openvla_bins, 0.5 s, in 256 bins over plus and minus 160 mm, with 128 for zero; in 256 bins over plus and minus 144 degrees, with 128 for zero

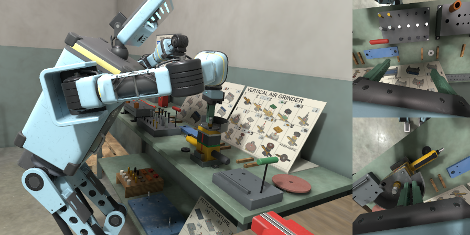R 131 9 1030, -6 97 23, -17 -23 96, 8. L 7 -196 1430, -5 97 24, -18 -25 95, 106. Base. Camera 407, 7 -97 -24

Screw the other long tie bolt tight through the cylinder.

128 128 128 125 182 140 0 128 128 128 128 128 128 245 128 128 128
